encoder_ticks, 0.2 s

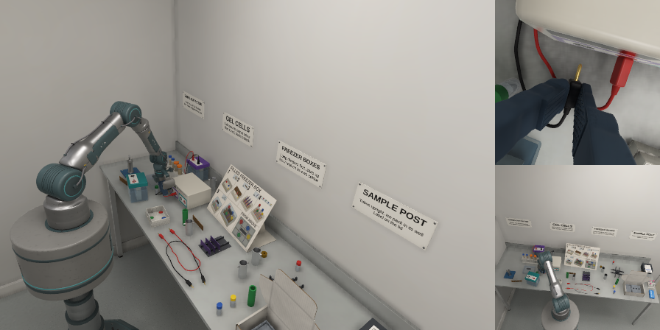R joints -32 59 92 -8 23 -141, 557 317 892, 11 1 -99, 1 -100 -1, 11. Torso joints 348. Base. Camera -20 -1203 1920, 55 70 -45, 81 -58 8
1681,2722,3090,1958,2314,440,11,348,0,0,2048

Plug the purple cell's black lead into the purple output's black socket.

1685,2726,3074,1964,2327,425,0,348,0,0,2048
